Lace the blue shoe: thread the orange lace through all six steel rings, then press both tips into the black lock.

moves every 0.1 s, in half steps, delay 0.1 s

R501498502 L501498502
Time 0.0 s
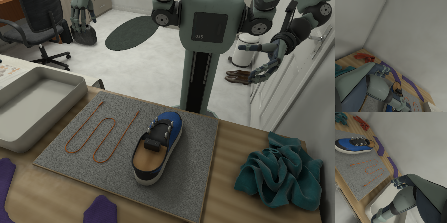C545 R429573431500600501484501401081t513490603i518589604m503590605r489590602e489508462 L554565363401515491488475596081t513510603i518411604m503411605r489410602e593511440

R501494502 L501494502
R501482502e501484498 L501482502e501484498
R501466502e501466498 L501466502e501468496
R501452502e500456500 L501452502e501458498
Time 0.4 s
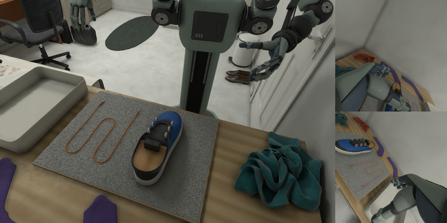C545 R429570431500600501484501401081t513490603i518589604m503590605r489590602e489507462 L554562363401515491488475596081t513510603i518411604m503411605r489410602e593510440

R503448503e501456502 L503448503e499456502
R501450502e500458500 L501450502e498458501
R502454501e501460498 L501456502e499460498
R502458501e501460498 L501460502e501460496
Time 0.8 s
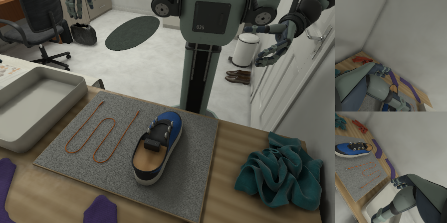C545 R429559431500600501484501401081t513490603i518589604m503590605r489590602e489498463 L554552363401515491488475596081t513510603i518411604m503411605r489410602e593500441

R502460501e501460498 L502460501e501460496
R501460502e499460498 L501460502e501462496
R501466502e498462493 L501466502e500464492
R501482502e498474491 L501482502e501476488
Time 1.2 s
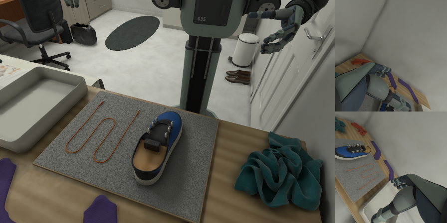C545 R429552431500600501485501401081t513490603i518589604m503590605r489590602e489489463 L554544363401515491488475596081t513510603i518411604m503411605r489410602e593491441

hold
hold
hold
hold
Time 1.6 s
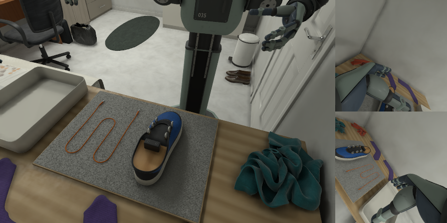C545 R429550431500600501484501401081t513490603i518589604m503590605r489590602e489485462 L554542363401515491488475596081t513510603i518411604m503411605r489410602e593488440

hold
Lm500502500
Li498500500m500517498r500511501
Li496500500m500540486r500539494
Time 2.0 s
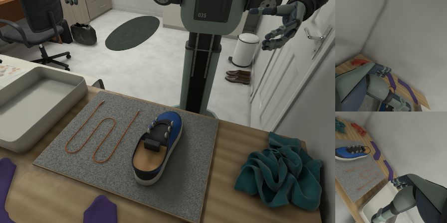C545 R429550431500600501484501401081t513490603i518589604m503590605r489590602e489485462 L554542363401515491488475596081t513510603i518411604m503412605r489410602e593488440

Li496500500m501548466r501552474
L503498503i497500500m502535461r502543458
Lm502516470r502521460
hold
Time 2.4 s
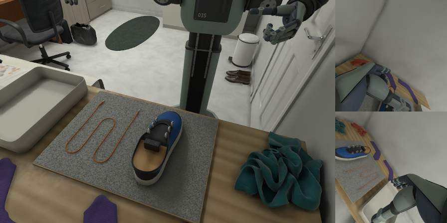C545 R429550431500600501485501401081t513490603i518589604m503590605r489590602e489485462 L554542363401515491488475596061t513510603i514411604m505462571r491465572e593488440

L501498502m500501495
Lr500500496
Rm500498500 Lr500500498
Ri498500500m500483498r500489501
Ri496500500m500460486r500467495
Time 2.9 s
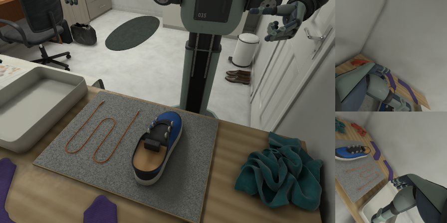C545 R429550431500600501485501401081t513490603i518589604m503589605r489590602e489485462 L554542363401515491488475596061t513511603i513411604m505464562r492466556e593488440

Ri495500500m501452466r501448474
Rm502464461r502455458
Rm502484470r502476459
hold
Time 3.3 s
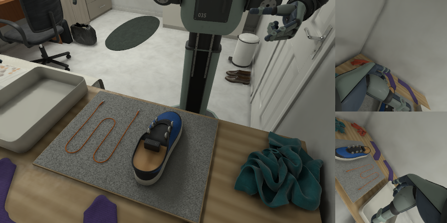C545 R429550431500600501484501401062t513490603i513588604m504540577r491539581e489485462 L554542363401515491488475596061t513511603i513411604m505464562r492466555e593488440

Rr501501491
R503498503t500501500i500499500r500500497 Lt500499500
R517506496500494500500t500504501i500496501e507496506 L505508503497500495500t500496501i500503501
R538518487499484502500t500507501i500493498e516494508 L512518503492500490500t500493501i500507501
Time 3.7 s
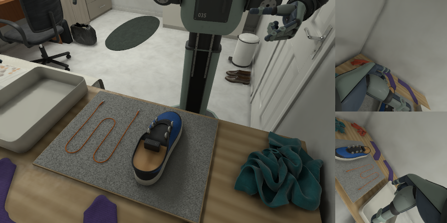C545 R429550431500600501484501401059t513490603i513587605m505536563r492534556e489485462 L554542363401515491488475596060t513510603i513411604m505464562r492466555e593488440

R559528478498472501500t500509498i500492493 L518530503486502482500t500491499i500510498
R576536470498464501500t500510494i500492490 L524540504483502477500t500490493i500511493
R583542466499462504500t500511488i500492487e529502493 L524546504482502475500t500489489i500510489
R585544466499462504500t500511488i500492491 L524548504482502473500t500489488i500509489
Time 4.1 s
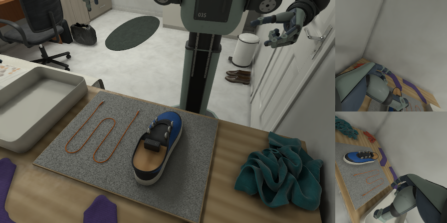C545 R440556426500600500503500400043t513500603i513575600m505536563r492534556e493485462 L557548364404526491486485598045t513500603i513423603m505464562r492466555e593489438

R585540468498460501500t500510491i501490495 L523546506482502473500t500490492i500509493
R585542468498460501500t500510496i501490499e517504490 L521546506482502473500t500490495i500510496
R585542468498462501500t501510499i501489500e517506490 L519546505482502473500t501490498i501510499
R583542468498462501500t501511500i501490500e517510482 L521546506482502473500t501490499i501509500
